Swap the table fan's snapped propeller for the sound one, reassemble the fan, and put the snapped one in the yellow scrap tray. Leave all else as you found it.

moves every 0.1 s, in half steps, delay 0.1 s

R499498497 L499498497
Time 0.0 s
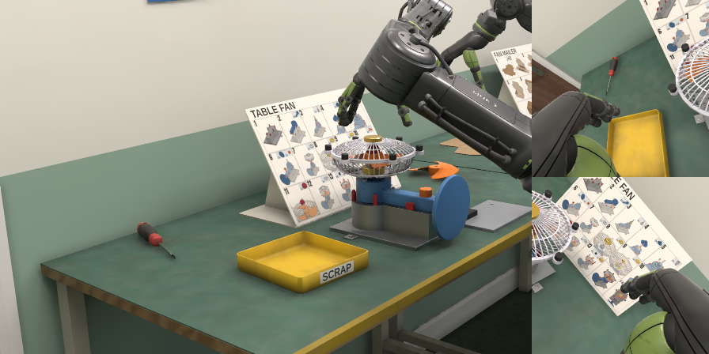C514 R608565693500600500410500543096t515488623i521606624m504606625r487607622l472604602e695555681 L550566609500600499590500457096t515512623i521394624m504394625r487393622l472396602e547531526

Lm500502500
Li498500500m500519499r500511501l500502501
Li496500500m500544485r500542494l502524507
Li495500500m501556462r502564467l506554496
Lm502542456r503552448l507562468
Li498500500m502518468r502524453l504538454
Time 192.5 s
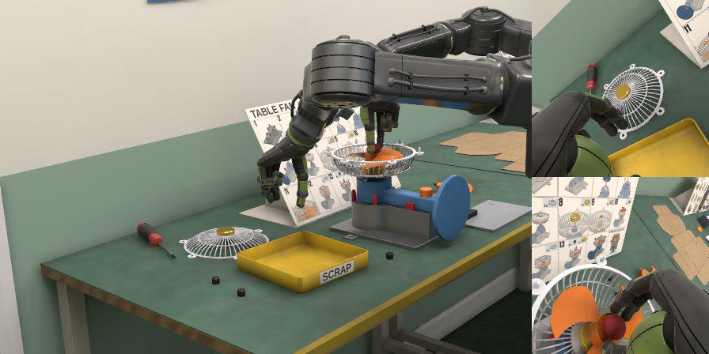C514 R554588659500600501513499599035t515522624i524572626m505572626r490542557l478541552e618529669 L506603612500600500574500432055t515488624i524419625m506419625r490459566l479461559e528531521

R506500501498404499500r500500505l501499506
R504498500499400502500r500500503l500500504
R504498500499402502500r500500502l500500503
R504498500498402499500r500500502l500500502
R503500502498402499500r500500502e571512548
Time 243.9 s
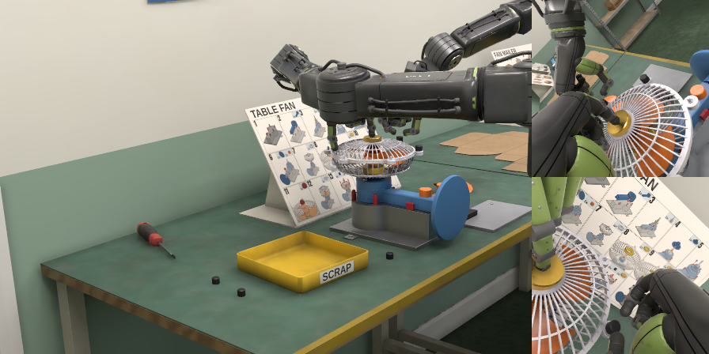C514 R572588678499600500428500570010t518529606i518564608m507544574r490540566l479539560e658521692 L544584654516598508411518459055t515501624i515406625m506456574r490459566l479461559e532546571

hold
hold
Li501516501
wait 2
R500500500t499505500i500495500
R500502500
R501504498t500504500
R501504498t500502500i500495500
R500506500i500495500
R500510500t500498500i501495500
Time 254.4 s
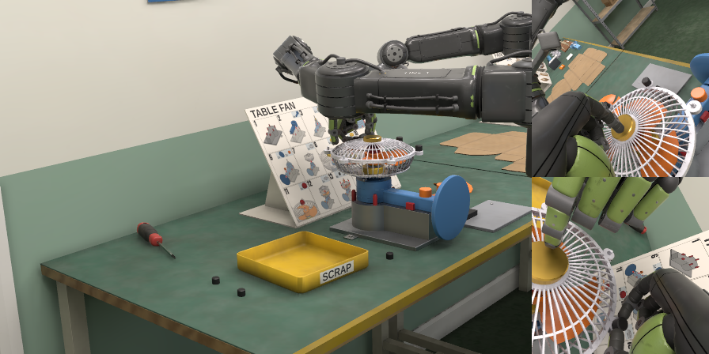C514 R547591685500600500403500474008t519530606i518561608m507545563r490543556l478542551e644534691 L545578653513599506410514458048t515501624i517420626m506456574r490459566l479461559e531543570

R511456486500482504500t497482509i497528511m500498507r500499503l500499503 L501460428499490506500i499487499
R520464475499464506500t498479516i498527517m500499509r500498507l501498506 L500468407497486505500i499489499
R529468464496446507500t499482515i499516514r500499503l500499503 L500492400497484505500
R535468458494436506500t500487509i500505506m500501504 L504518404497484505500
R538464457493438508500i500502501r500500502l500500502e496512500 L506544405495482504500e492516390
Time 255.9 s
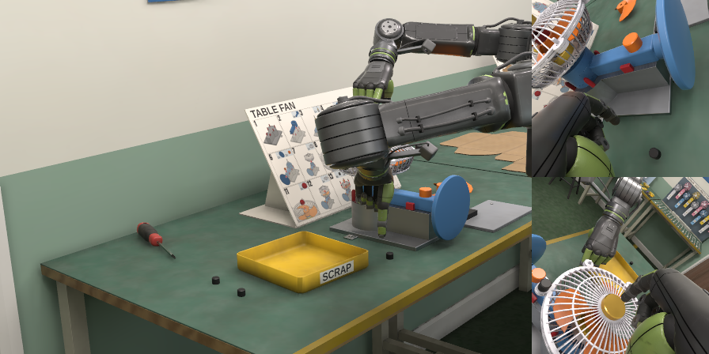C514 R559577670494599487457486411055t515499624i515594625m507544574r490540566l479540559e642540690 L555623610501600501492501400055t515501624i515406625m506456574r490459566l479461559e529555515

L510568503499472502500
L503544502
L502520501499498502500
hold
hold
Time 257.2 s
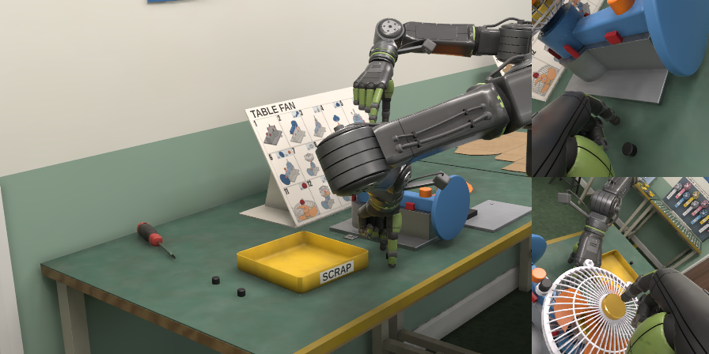C514 R559577670494599487457486411055t515499624i515594625m507544574r490540566l479540559e642540690 L556634610500600500504500400055t515501624i515406625m506456574r490459566l479461559e530562517

R502522501500498500500 Lt501492497i500510491
R502526501 Lt501488490i500512487
R503522502 Lt501487483i501512483
R504516505 Lt500491486i501510490
R504516505 Lt500492493i500503497
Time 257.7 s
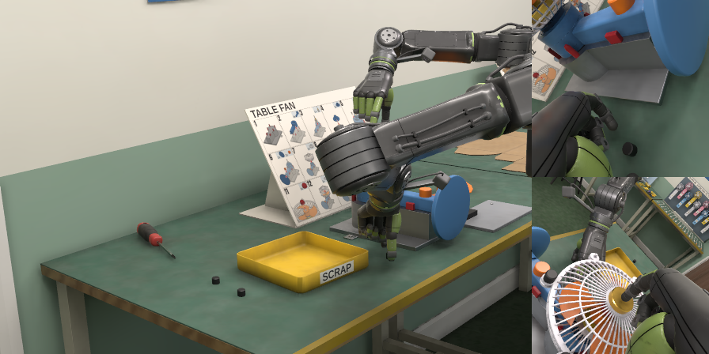C514 R559582671494599487458485410056t515499624i515596624m507544574r490540566l479540559e642543690 L556634610500600500504500400031t516485609i516423609m506456574r490459566l479461559e530562517

R504520505 Lt499490499i501509497m500500499r500500498l500500499
R504522505i500496501 Lt500498498i500503499m500500501r500501500l499500500
R503522502504498498500i500494502 Lt500500498m500500501l500500501
Lt501501499m500500501r500500501l500500501
R501518498i500490503 Lt500494498i501507498m500500498r500499499l501500499
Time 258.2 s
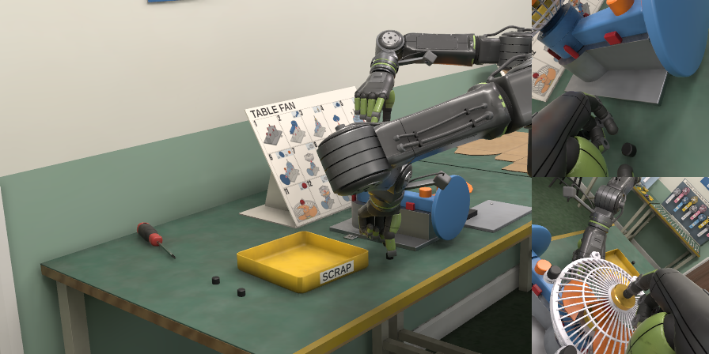C514 R560583672492599485459483410058t515499624i515600624m507544574r490540566l479540559e642545690 L556634611500600500504500400023t516480606i517428607m506456575r490460566l479461560e530562518

Ri500489502 Lt501485495i503516493m500500497r500500497l500500497
Ri500488502 L500500500t501495500i501504501m499500500r499500500l501500500
Ri500488502 L502510501i500502503m500500501r500500501l500500501
Ri501488502 L503520502t500503503i499500504m500500502
Ri501487502 L502520504t500500501i500504501
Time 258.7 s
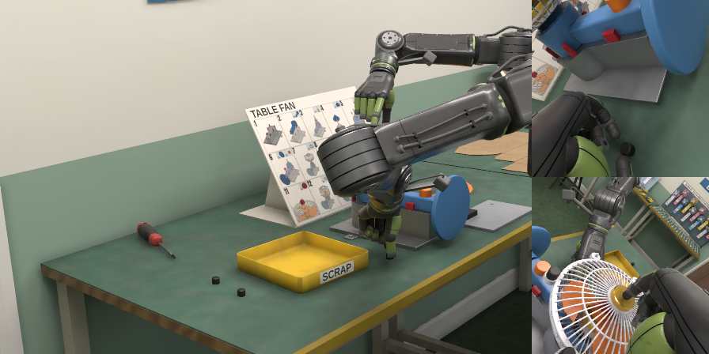C514 R559583672492598484459482410057t515499624i514598625m507544574r490540566l479540559e642545690 L556636611500600500504500400011t517473606i518437608m506457574r490460566l479461559e530564518

Ri501486502 L501514503t500497500i500505500
L500506500t501495500i501505500
Ri501485502 Lt500495500i500505500
Ri501485502 Lt500496500i501505500
Ri501484502 Lt500499499i500502499
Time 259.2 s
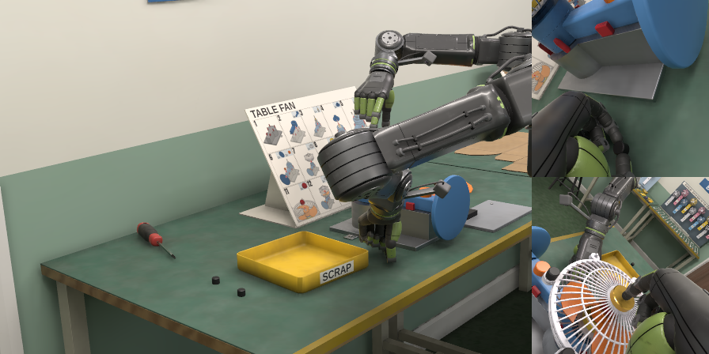C514 R559583671492598484459482410056t515499624i515597625m507544574r490540566l479540559e642545690 L556638611500600501504501400004t517468607i518442608m506457574r490460566l479461560e530565519

Ri501484502 Lt501494496i502507496m500500497r500500498l500500498
Ri501483501 Lt501489493i502511492r500500497
Lt501488494i502511493m500500497l501500497
Ri501483501 L502496501t502487494i503513493m500500497r500500497
L502480501499498502500m500500497r500500497l501499498
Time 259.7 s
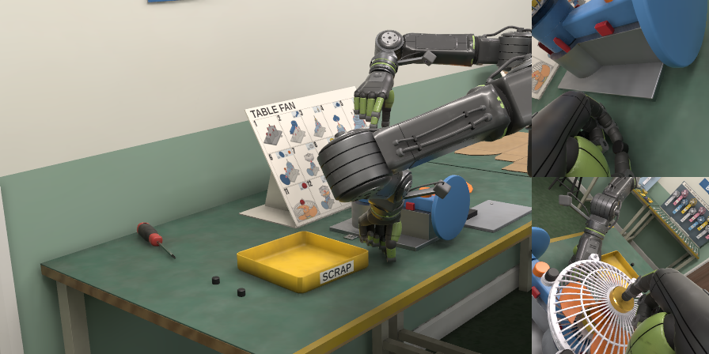C514 R559583671492598484459482410056t515499624i515596625m507544574r490540566l479540559e642545690 L556638611500600500504500400003t517467606i518443608m506457571r490460563l479461557e530565519

Ri501483501 L497460501500494500500i503514492m500500497l501500498e495478497
Ri501483502 L478438501500476500500m500500497r500500497l500500498
Ri501482502 L461422502500458500500
L449412504500442500500t501488493m500500497r500500497l500500498
L443410505500432500500
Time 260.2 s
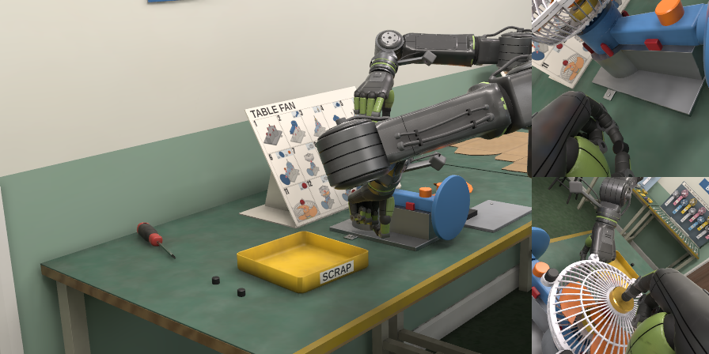C514 R559583671492598484459482410055t515499624i515595625m507544574r490540566l479540559e642545690 L548621611500600500533500406003t518467607i518443608m506456566r491460559l479460554e529559517

L452410510500428500500m500500497r499499498l500499498e489476538
Ri502482501 L470412519498426499500e482478564
Ri502482501 L494418529498426499500e482480599
L518422539498426499500m500499499r500499499l500499499e486482627
L543426549498426499500e500466659
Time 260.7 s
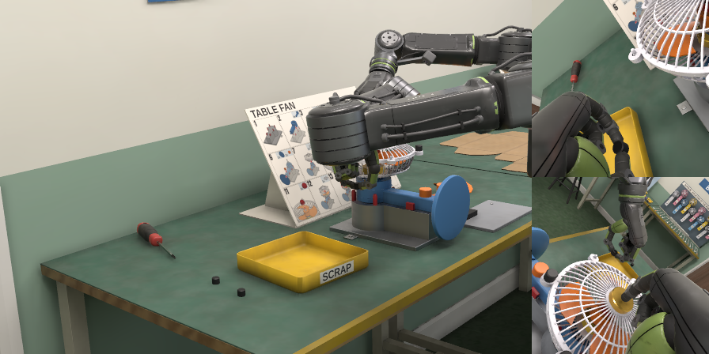C514 R559583671492598484459482410055t515499624i515595625m507544574r490540566l479540559e642545690 L542598617501600501586500450003t517467606i518443608m506456563r490459557l478459552e525553536

Ri501482501 L558434554497428501500e513438664
Re498502499 L563444554497434501500m500499500r500498499e532422652
L560456548497440501500e544410627
Ri501481501 L551482540497450501500e546426598
L541506532499458502500e544458578
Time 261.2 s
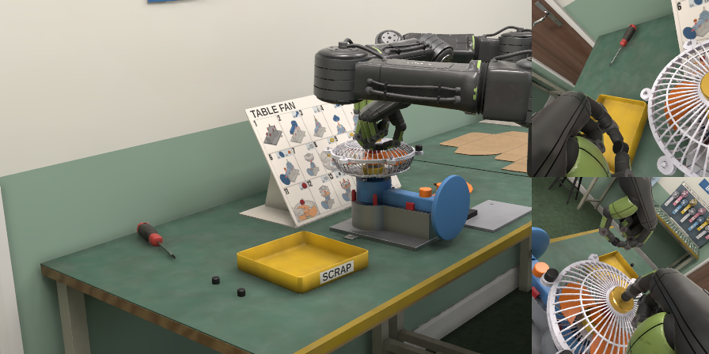C514 R559583671492598484459482410055t515499624i515595625m507544574r490540566l479540559e642545690 L556585630500600500600500507003t517467606i518443608m506455563r490457556l478459551e533534573

Ri501480501 L534520525500466500500e536484560
Ri502480501 L529518522500474500500e530490546
L518510513500486500500
hold
Ri501479501 L501500498501500498500
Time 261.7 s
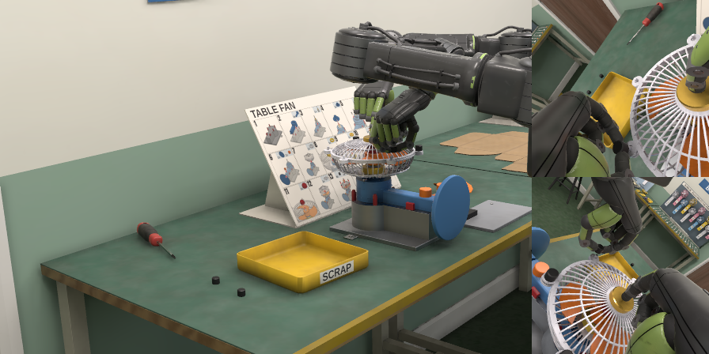C514 R559583671492598484459482410055t515499624i515596625m507544574r490540566l479540559e642545690 L562589634499600500596501526003t517467606i518443608m506455563r490457556l478459551e539531583

hold
Ri502479501
Ri502479501 L497504501e502498501
L492510502e501492498
L493510500e501488498
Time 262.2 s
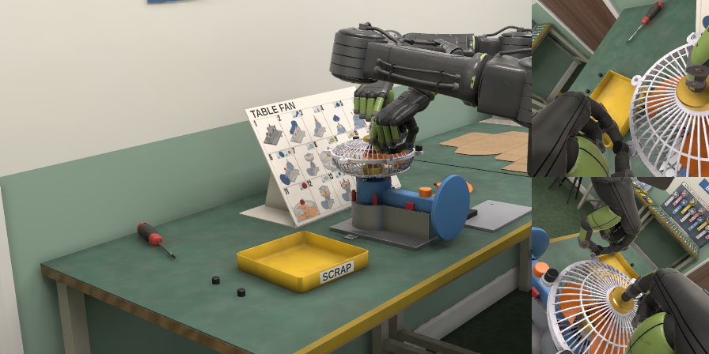C514 R559583671492598484459482410055t515499624i515595625m507544574r490540566l479540559e642545690 L561590634500600500596500526003t517467606i518443608m506455563r490457556l478459551e539531583

Ri502478501 L497508501e501488498
L500504500e502494501
Le500500500
hold
hold
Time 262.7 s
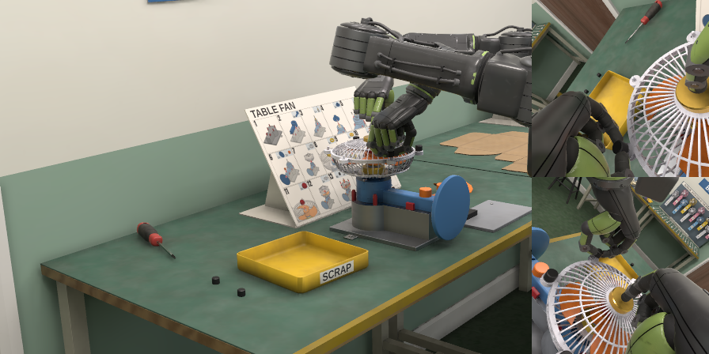C514 R559583671492598484459482410055t515499624i515595625m507544574r490540566l479540559e642544690 L561591634500600500597500526003t517467606i518443608m506455563r490457556l478459551e539529582

Ri502478501 Le503494502
hold
L501502498e504484500
Le506480501
L503504499
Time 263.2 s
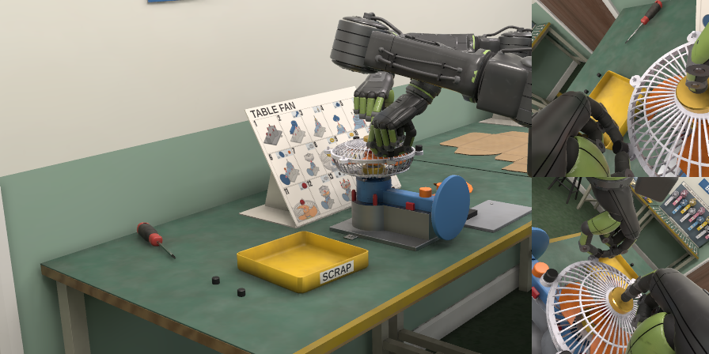C514 R559583671492598484459482410055t515499624i515594625m507544574r490540566l479540559e642544690 L561591634500600500597500526003t517467606i518443608m506455563r490457556l478459551e540526582

Le507490504
hold
L500500500t502489495i503514491
hold
hold
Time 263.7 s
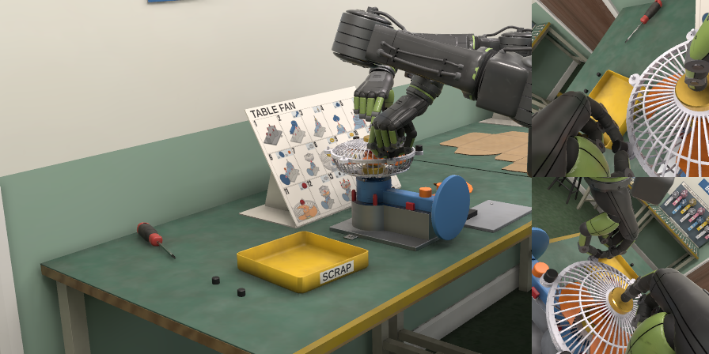C514 R559583671492598484459482410055t515499624i515594625m507544574r490540566l479540559e642545690 L561592634500600500597500526002t518466605i518443608m506455563r490457556l478459551e541524583

L500494500e504488500
Ri501479501 L500490500e507478500
L502488501e507478500
L501490498e507482500
Le504490500
